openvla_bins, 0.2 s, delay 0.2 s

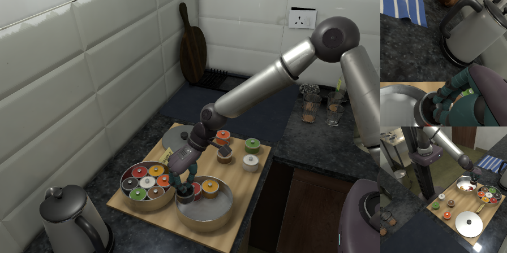R -17 181 925, 4 80 60, -88 32 -36, 4, tips 15 36 125, 24 56 126, 6 54 125, -10 42 56, -22 42 51. Base. Camera 834, -5 -79 -61

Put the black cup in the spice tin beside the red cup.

128 142 140 128 128 128 0 128 128 128 128 128 128 128 128 128 128 128 128 128 128 128 128 128 128
